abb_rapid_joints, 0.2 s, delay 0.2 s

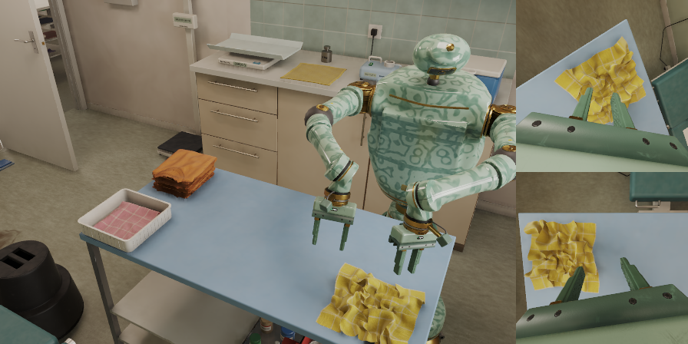R joints 105 12 -101 53 -115 87 4, 685 -112 179, 30 1 -95, 22 -97 6, 65. L joints 103 10 -100 52 -114 90 63, 666 95 159, 22 -2 -98, 71 -68 17, 34. Torso joints 301. Base. Camera 1611 196 1001, -74 -42 -52, -49 87 -2
T_ROB_R: MoveAbsJ [105.4,11.7,-101.0,52.7,-115.1,86.7,3.6], vmax, fine, tool0;
T_ROB_R: g_MoveTo 64.6;
T_ROB_L: MoveAbsJ [103.5,10.2,-100.3,52.4,-114.4,89.7,63.0], vmax, fine, tool0;
T_ROB_L: g_MoveTo 33.5;
Set_torso [300.9];
Set_base [0.0,0.0,0.0];

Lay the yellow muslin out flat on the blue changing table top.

T_ROB_R: MoveAbsJ [104.2,12.8,-102.3,57.7,-114.4,88.0,1.5], vmax, fine, tool0;
T_ROB_R: g_MoveTo 55.6;
T_ROB_L: MoveAbsJ [102.7,12.8,-102.3,56.9,-112.8,89.7,48.6], vmax, fine, tool0;
Set_base [0.0,0.3,0.0];
